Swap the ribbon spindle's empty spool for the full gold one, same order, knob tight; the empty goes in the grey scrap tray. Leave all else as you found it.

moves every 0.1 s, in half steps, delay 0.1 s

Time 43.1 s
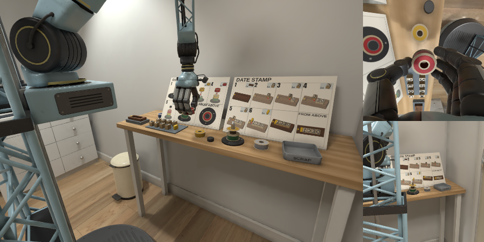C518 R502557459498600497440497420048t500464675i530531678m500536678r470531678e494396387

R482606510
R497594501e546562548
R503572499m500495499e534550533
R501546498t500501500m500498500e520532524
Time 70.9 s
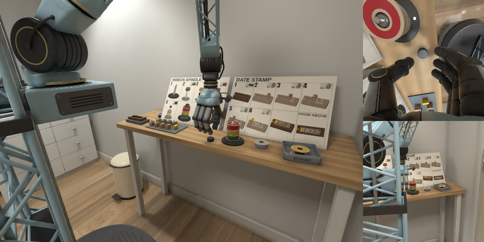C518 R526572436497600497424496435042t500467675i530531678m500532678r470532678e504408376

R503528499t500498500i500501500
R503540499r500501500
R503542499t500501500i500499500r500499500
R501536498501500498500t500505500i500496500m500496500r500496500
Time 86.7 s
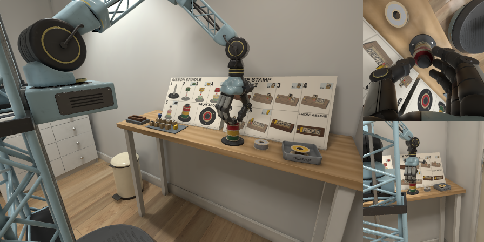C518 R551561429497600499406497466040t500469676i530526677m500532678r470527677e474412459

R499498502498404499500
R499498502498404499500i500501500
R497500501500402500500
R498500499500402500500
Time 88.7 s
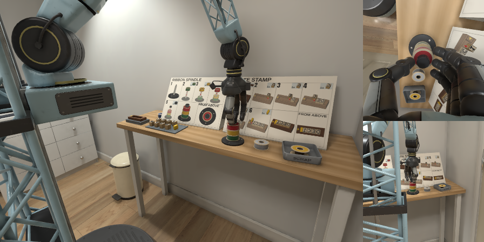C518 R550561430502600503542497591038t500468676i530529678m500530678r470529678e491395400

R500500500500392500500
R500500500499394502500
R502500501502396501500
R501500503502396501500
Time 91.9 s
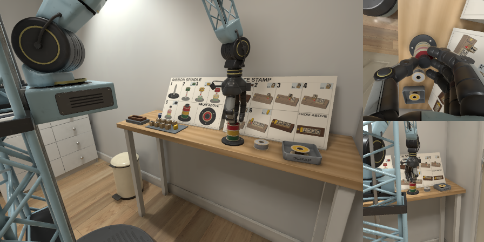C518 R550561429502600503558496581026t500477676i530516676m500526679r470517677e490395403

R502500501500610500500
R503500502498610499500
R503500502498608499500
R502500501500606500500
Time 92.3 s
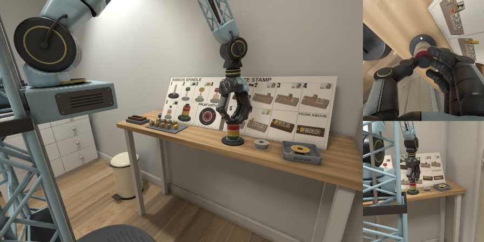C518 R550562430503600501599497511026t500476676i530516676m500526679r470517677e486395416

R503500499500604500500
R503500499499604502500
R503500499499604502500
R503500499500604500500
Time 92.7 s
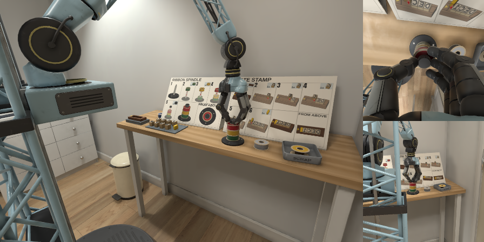C518 R550562430503600498577497437026t500476676i530516676m500526679r470517677e482397430

R503500499498604499500
R503500499497602501500
R501500498499600502500
R501502498500600500500
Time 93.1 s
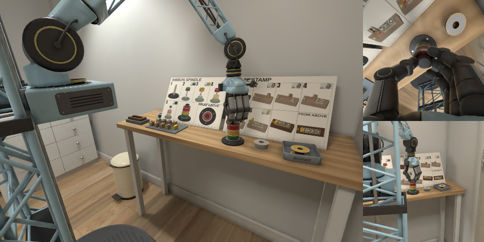C518 R550562430500600496510496401026t500476676i530516676m500526679r470517677e478402443

R501500498500600500500
R499500497500598500500
R499502497500598500500t500509497i500499500r500499500
R499500497500598500500t500504499m500496499
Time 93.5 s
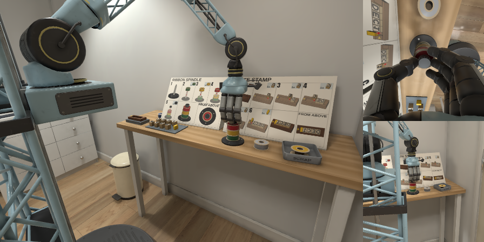C518 R551562430498600497446497416026t500477676i530516676m500526679r470517677e475408453

R499500497501598503500t500499500i500501500m500501500r500501500
R499502497501578503500
R498502499500538500500i500502500m500501500r500502500
Rt500499500i500502500m500501500r500502500
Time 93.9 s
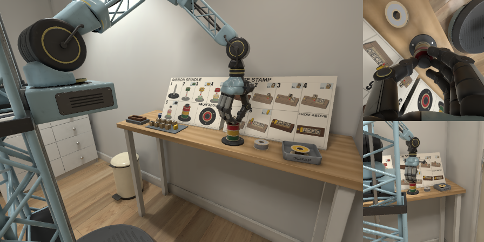C518 R551562429496600499402496478029t500475676i530517676m500527679r470518677e474414461

R500500500500500500500t500498500i500503500m500502500r500503500
Rt500494500i500507501m500505500r500507501
Rt500493499i500509501m500504499r500509501
R498498499500496500500t500495499i500508501m500501499
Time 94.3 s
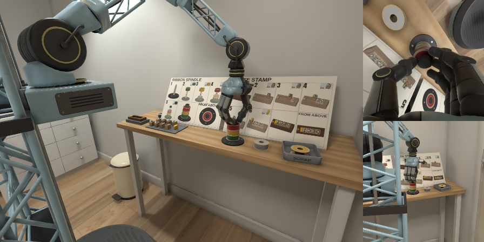C518 R551562429497600499402497483034t500472676i530520676m500529679r470521677e473414461

R500498500500464500500t500498500i500506501r500505501
R500500500500426500500m500499500
R500500500500408500500m500499500
R499500502500404500500
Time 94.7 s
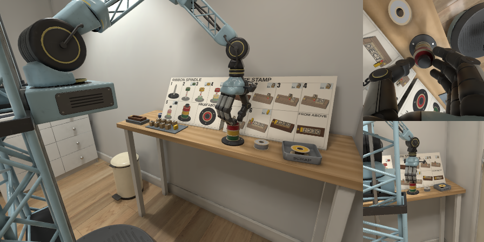C518 R551562429497600498410496456040t500468676i530528678m500531678r470529678e474412458

R499498502501404498500
R498498499501402498500
R498498499498400499500
R499500502498400499500
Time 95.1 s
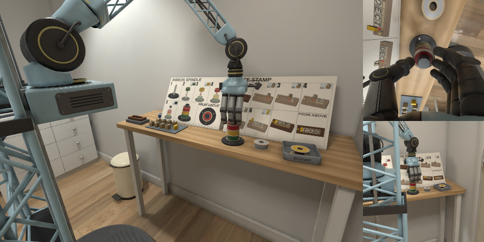C518 R550562429499600497463497407039t500468676i530529678m500530678r470529678e477405449

R499500502500400500500
R499498497500400500500
R499500497500398500500
R498500499500396500500
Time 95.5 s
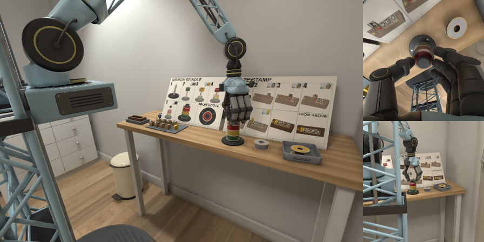C518 R551562429501600496538496407039t500468676i530529678m500530678r470529678e479400438

R498500499500396500500
R500498500502396501500
R498498499502396501500
R501500498500394500500
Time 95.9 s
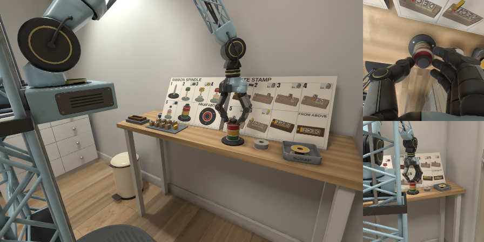C518 R550562430503600498592496462039t500468676i530529678m500530678r470529678e483396426

R499500497500392500500
R500500500502392501500
R501500498502392501500
R501500498500392500500
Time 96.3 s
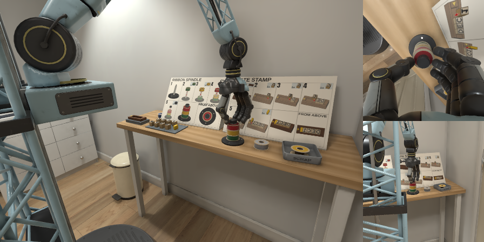C518 R550562430503600501591496542039t500468676i530529678m500530678r470529678e488395412

R500500500500390500500
R500500500502390501500
R502500497501392503500
R501498498500392500500
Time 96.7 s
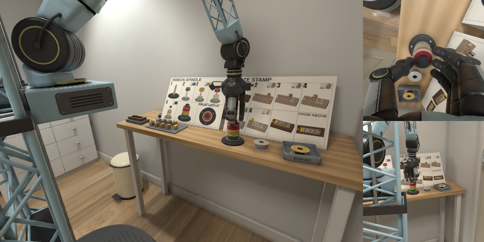C518 R550562430501600503530496595039t500468676i530529678m500530678r470529678e492396398

R500500500500394500500
R500500500500396500500
R502500501502396501500
R501500503502396501500
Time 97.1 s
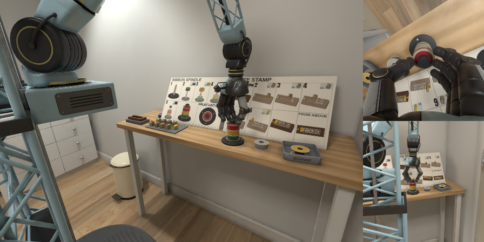C518 R551561430499600503452497587039t500468676i530529678m500530678r470529678e497399386

R500500500500396500500
R500500500500396500500
R499500502499398502500
R502500501500400500500t500502500i500499500m500498500r500498500
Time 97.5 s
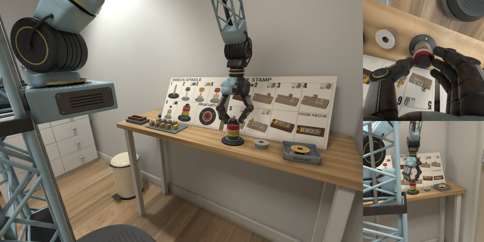C518 R551561430497600501404497527039t500468676i530529678m500530678r470529678e501404375

R499502502500402500500t500506500i500495500m500494500r500494500
R499500502500406500500t500509500i500492500m500491500
R499500502500438500500t500505500i500495500m500495500r500495500
Rt500505500i500496500m500500499r500495500
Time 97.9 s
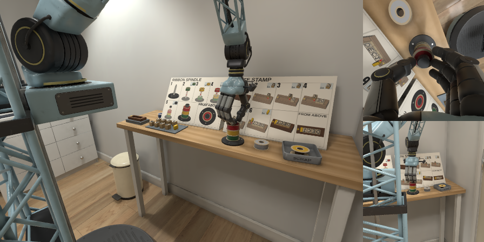C518 R551561430497600498411497454030t500472676i530525678m500526678r470525678e504409367

R500500500500498500500t500501499i500499500m500498499r500499499
Rt500508497i500497499m500494498r500497498
R499500497502506501500t500515494i500494498m500489497r500494498
R499500497500538500500t500521492i500491497m500486496r500491497
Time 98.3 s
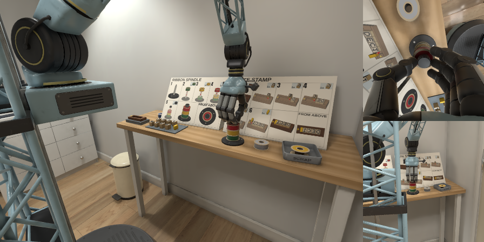C518 R551561430498600498416497446029t500474676i530521678m500526678r470521677e504410366

R499500497500576500500
R498500499500596500500i500495499m500485496
R498500496500602500500t500519493m500484496r500498500
R497500498500604500500
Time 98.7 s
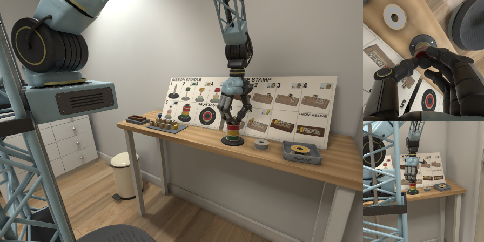C518 R551561430497600500401497489026t500478675i530513675m500526678r470513674e503407371

R497500498500606500500t500517493
R494500498500606500500t500515494
R496500500498604499500i500501500m500484495r500501500
R494500501498606499500t500513496i500502501m500485496r500502501
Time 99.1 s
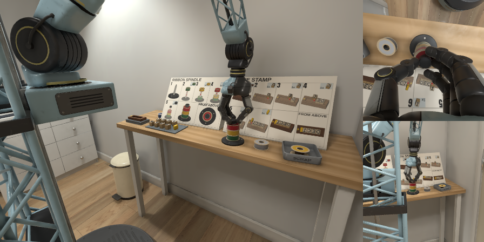C518 R551562429497600503416496555026t500478675i530512675m500527679r470512675e499402380

R496500502500608500500
R496500502500608500500t500513495
R496500502498610499500t500513495i500501500m500486496
R498500503498610499500t500512495r500501500
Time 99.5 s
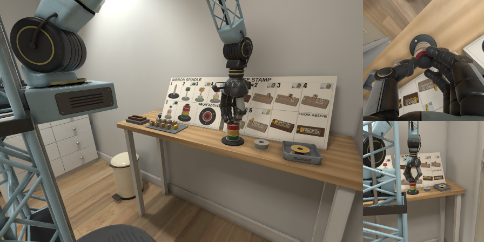C518 R551562429499600504480496598026t500478675i530513676m500527679r470513676e495397391

R500500504500610500500t500511496i500501500
R500500504500610500500
R500500504498610499500
R501500503498610499500t500517493i500498499m500484495r500498499
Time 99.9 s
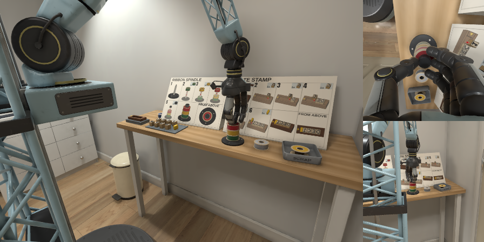C518 R550562429502600503566496575026t500477675i530514676m500527679r470514676e490395404

R502500504500610500500t500518493i500497499m500483495r500497499
R502500504500610500500t500519492i500496499m500482495r500496499
R503500502498610499500
R503500502498610499500
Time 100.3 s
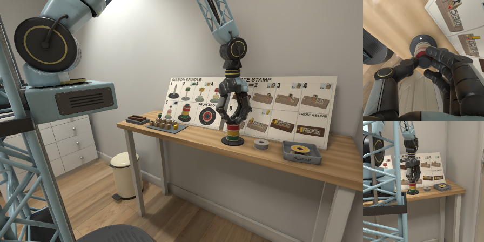C518 R550562429503600501600497502026t500478675i530512675m500527679r470512675e485395418

R504500500500610500500
R504500500500608500500
R506500499500606500500
R506500499500606500500
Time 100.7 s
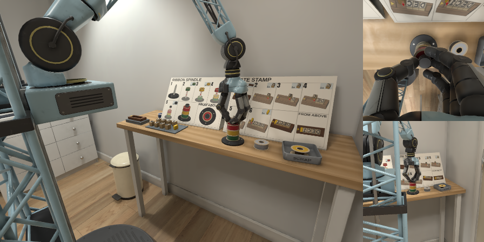C518 R550562430502600498570497429025t500478675i530510675m500527679r470510674e481398432

R504500498500606500500
R504500498499600502500
R504500498499588502500
R503500495500576500500m500480494
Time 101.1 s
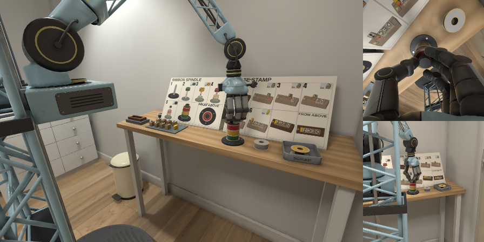C518 R550562430500600497501497400025t500478675i530510675m500527679r470510674e478403444

R503500495500570500500
R502500497500570500500
R502500497500570500500
R500500496500570500500
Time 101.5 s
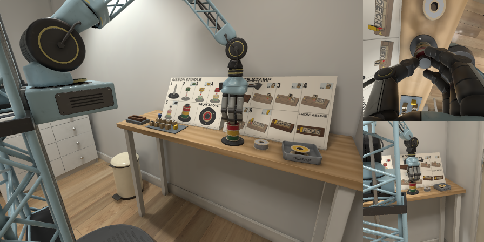C518 R551562430498600497449497414025t500479675i530510675m500527679r470510674e476407452

R500502496500570500500
R503500492500566500500
R504500490500548500500
R500502496500532500500
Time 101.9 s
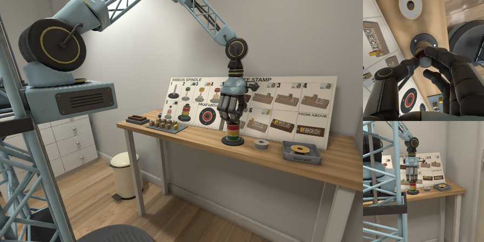C518 R551562430497600499414497448025t500479675i530510675m500527679r470510674e474411457

R498500496500526500500
R498502496499526502500
R500500500500492500500
Rt500517494m500478493
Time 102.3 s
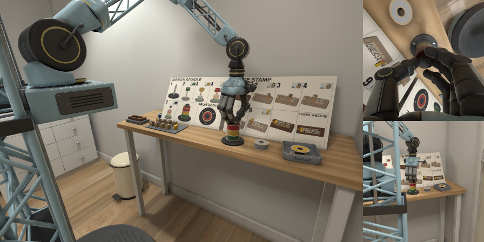C518 R551562430497600499406497467025t500479675i530510675m500528679r470510674e474413459

hold
hold
hold
Rt500509497m500487496
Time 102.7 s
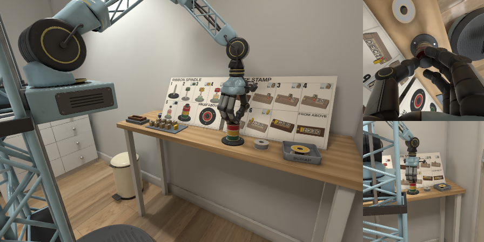C518 R551562430497600499409497458025t500480675i530510675m500528680r470510674e474412458

Rt500501500m500499500
Rt500499500i500501500m500501500r500501500
hold
Rt500499499i500502500m500500499r500502500
Ri500502500m500501499r500502500
Rt500496499i500505500m500505499r500505500
Rt500491500i500514502m500506499r500514502
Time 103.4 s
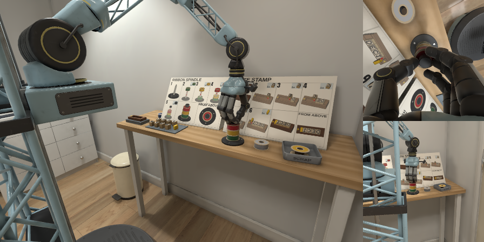C518 R551562430497600499409497459030t500477675i530512675m500531679r470512674e474412458

R500500500t500490501i500514503m500503500r500514503
Rt500494501i500512503m500499500r500512503
Rm500497500
Rm500496500
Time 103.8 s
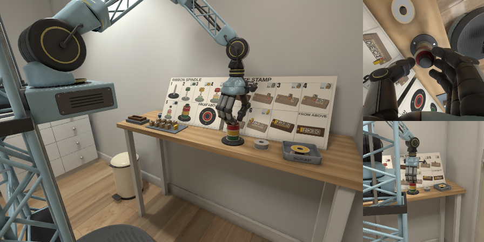C518 R551562430497600499409497459042t500469675i530527678m500534679r470527677e474412458

R500490500t500496500i500505500m500501499r500506500
R500468500t500493500i500508500m500505499r500509500
R492440497499500502500t500490500i500511500m500509499r500511500
R477414492t500489500i500512500m500511500r500511500
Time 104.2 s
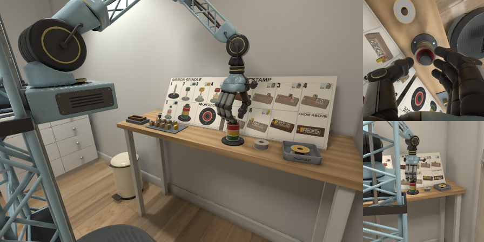C518 R551557429497600499409497459048t500464675i530533678m500535678r470534678e473410458

R456406487t500489500i500510500m500509500r500510500
R436416478
R432438476
R446460480
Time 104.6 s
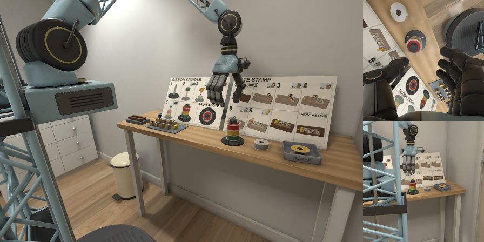C518 R541539426497600499409497459068t500453675i530544678m500545678r470545678e459396453

R467478489
R486492496
hold
hold
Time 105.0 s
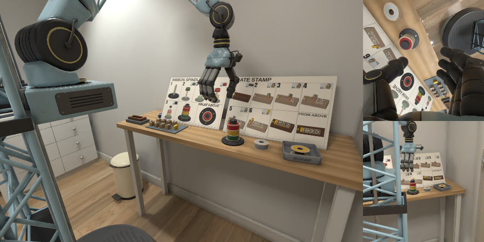C518 R535534424497600499409497459070t500452675i530545678m500545678r470546678e452390450

hold
hold
hold
hold
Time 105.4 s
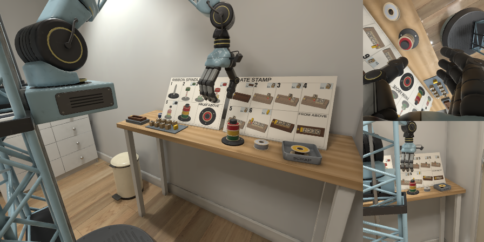C518 R535535424497600498409496459070t500452675i530545678m500545678r470546678e452390450

hold
hold
hold
hold
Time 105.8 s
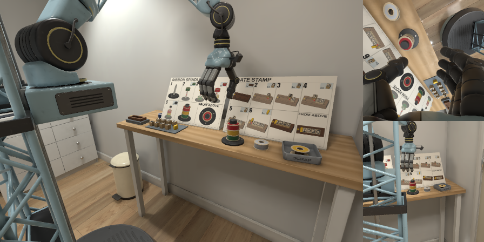C518 R535535424497600498409496459070t500452675i530545678m500545678r470546678e452390450

done
